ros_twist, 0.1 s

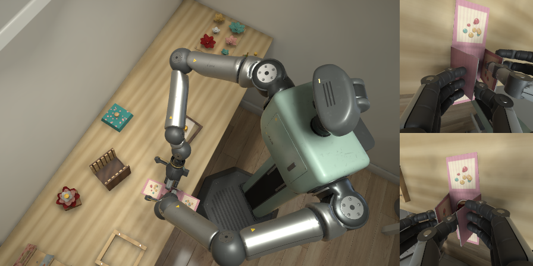R 447 -132 71, 25 27 -93, -64 -67 -37, 5, tips 0 -16 146, 23 7 146, 0 7 145, -23 7 145. L 468 -63 70, -24 -26 -93, -64 -68 36, 5, tips 0 13 146, 23 -9 146, 0 -9 146, -23 -10 146. Base. Camera 628 201 1494, -25 -33 -91, -92 38 12

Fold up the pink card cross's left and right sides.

right_twist: {linear: {x: -0.038, y: -0.046, z: 0.012}, angular: {x: 0.00, y: 0.00, z: 0.00}}
right_gripper: {position: 0.027}
right_thumb: {thumb_x: 0.000, thumb_y: -0.038, thumb_z: 0.001}
right_index: {index_x: 0.000, index_y: 0.039, index_z: 0.001}
right_middle: {middle_x: 0.000, middle_y: 0.029, middle_z: 0.000}
right_ring: {ring_x: 0.000, ring_y: 0.038, ring_z: -0.001}
left_twist: {linear: {x: 0.044, y: 0.043, z: 0.015}, angular: {x: 0.00, y: 0.00, z: 0.00}}
left_gripper: {position: 0.022}
left_thumb: {thumb_x: 0.000, thumb_y: 0.035, thumb_z: 0.004}
left_index: {index_x: 0.000, index_y: -0.025, index_z: 0.003}
left_middle: {middle_x: 0.000, middle_y: -0.025, middle_z: 0.003}
left_ring: {ring_x: 0.000, ring_y: -0.027, ring_z: 0.001}
cmd_vel: {linear: {x: 0.000, y: 0.000}, angular: {z: 0.00}}
